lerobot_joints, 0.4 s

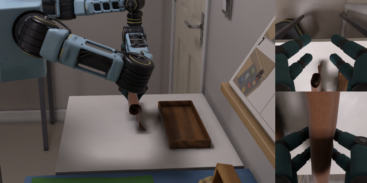R joints 66 32 -76 107 71 -97 -87, 423 -77 82, 0 0 -100, -93 37 0, 12, tips 19 -16 130, 19 13 129, -19 14 129, -19 -15 130. L joints 76 34 -71 83 -103 99 25, 539 165 145, 0 0 -100, 93 -38 0, 30, tips 19 23 131, 19 -23 131, -19 -23 131, -19 23 131. Torso joints 663. Base. Camera -171 -1397 678, 39 84 -37, 91 -42 1
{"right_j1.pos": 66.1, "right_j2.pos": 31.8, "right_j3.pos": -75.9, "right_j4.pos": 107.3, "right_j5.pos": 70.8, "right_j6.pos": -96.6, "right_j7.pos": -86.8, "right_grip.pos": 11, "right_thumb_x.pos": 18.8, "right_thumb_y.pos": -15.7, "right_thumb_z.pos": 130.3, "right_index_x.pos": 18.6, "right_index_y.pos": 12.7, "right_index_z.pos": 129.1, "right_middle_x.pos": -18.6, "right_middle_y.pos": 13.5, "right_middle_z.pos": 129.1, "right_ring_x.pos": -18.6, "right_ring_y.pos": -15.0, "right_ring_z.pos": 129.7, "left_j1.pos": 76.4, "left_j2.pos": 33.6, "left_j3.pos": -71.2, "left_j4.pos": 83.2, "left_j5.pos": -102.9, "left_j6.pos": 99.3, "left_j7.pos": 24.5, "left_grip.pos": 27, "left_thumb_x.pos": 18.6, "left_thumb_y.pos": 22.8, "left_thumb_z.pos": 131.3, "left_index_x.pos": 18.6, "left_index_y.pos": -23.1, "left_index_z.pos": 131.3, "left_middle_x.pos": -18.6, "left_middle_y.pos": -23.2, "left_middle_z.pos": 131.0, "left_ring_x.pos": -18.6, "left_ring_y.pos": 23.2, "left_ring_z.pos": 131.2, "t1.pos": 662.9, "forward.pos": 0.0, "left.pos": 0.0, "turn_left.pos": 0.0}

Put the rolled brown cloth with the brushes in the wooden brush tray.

{"right_j1.pos": 63.9, "right_j2.pos": 47.6, "right_j3.pos": -73.4, "right_j4.pos": 113.6, "right_j5.pos": 72.8, "right_j6.pos": -93.9, "right_j7.pos": -96.7, "right_grip.pos": 0, "right_thumb_x.pos": 18.8, "right_thumb_y.pos": -8.9, "right_thumb_z.pos": 128.2, "right_index_x.pos": 18.6, "right_index_y.pos": 4.9, "right_index_z.pos": 126.3, "right_middle_x.pos": -18.6, "right_middle_y.pos": 4.6, "right_middle_z.pos": 126.0, "right_ring_x.pos": -18.6, "right_ring_y.pos": -6.1, "right_ring_z.pos": 126.7, "left_j1.pos": 76.4, "left_j2.pos": 33.6, "left_j3.pos": -71.3, "left_j4.pos": 83.2, "left_j5.pos": -103.0, "left_j6.pos": 99.3, "left_j7.pos": 24.5, "left_grip.pos": 27, "left_thumb_x.pos": 18.6, "left_thumb_y.pos": 22.8, "left_thumb_z.pos": 131.3, "left_index_x.pos": 18.6, "left_index_y.pos": -23.9, "left_index_z.pos": 131.4, "left_middle_x.pos": -18.6, "left_middle_y.pos": -23.6, "left_middle_z.pos": 131.3, "left_ring_x.pos": -18.6, "left_ring_y.pos": 23.5, "left_ring_z.pos": 131.2, "t1.pos": 662.9, "forward.pos": 0.0, "left.pos": 0.0, "turn_left.pos": 0.0}
